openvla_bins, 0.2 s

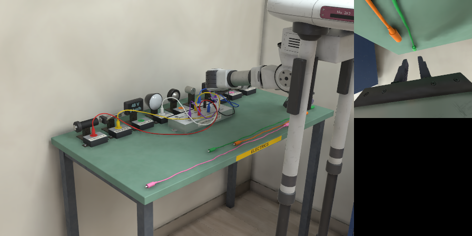R 632 -86 2066, 59 33 73, -68 -28 68, 26. Base. Camera 732, 1 -93 -37

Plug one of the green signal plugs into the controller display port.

129 129 128 128 128 128 61 128 128 128
